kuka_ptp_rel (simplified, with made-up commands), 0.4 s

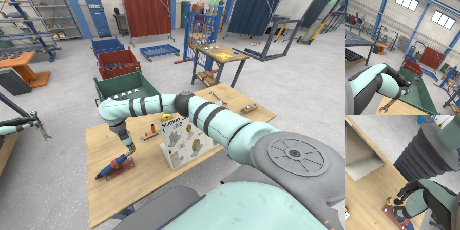R joints 74 19 -71 75 126 -113 -75, 429 4 210, 37 0 -93, -93 -2 -37, 22, tips 13 22 104, 20 57 105, 5 57 106. L joints 17 50 -2 117 62 -53 104, 522 256 411, 47 -83 -31, -87 -50 1, 0, tips 11 -33 104, 19 -42 105, 6 -43 106. Torso joints 438. Base. Head -29 46. Camera 65 -36 712, 61 -33 -72, -48 -88 0

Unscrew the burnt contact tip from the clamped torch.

R: PTP_REL {A1 0.27, A2 3.86, A3 -1.71, A4 3.07, A5 -7.27, A6 18.01, A7 37.27}
R: GRIP(22.9)
L: PTP_REL {A1 -0.02, A2 0.02, A3 0.01, A4 -0.03, A5 0.04, A6 0.05, A7 -0.05}
L: SET_index({index_x -1.0, index_y 2.0, index_z -1.2})
